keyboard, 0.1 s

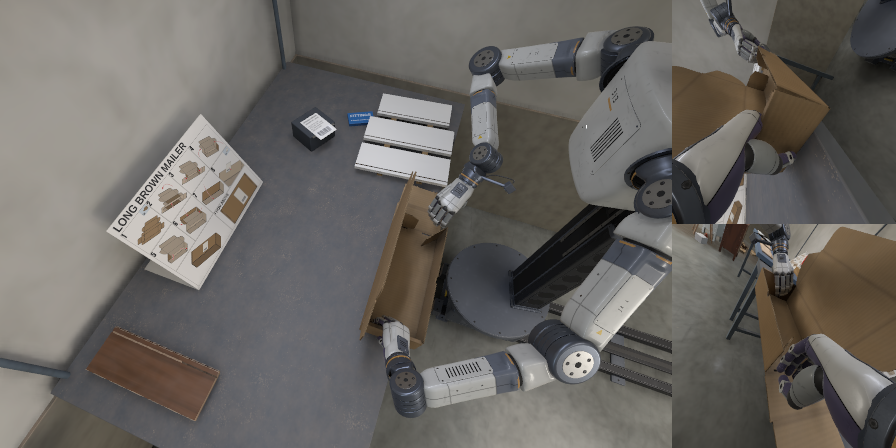R 332 933 551, -15 97 -16, -71 -22 -67, 3, tips 12 43 117, 21 60 123, 4 63 122, -12 62 121, -28 68 109. L 116 955 212, -44 85 31, -42 11 -90, 6, tips 19 -40 125, 21 -61 125, 4 -61 125, -13 -61 121, -27 -61 110. Base. Camera 982, 0 86 50, 100 0 0

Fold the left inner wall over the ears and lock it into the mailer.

R> d2 r14 w8 q1 z10 thumb 2 -9 4 index 0 9 4 middle 0 3 2 ring 1 7 0 little 0 5 0 L> z9 thumb 0 2 0 index 0 -2 0 middle 0 -2 0 ring 0 -3 0
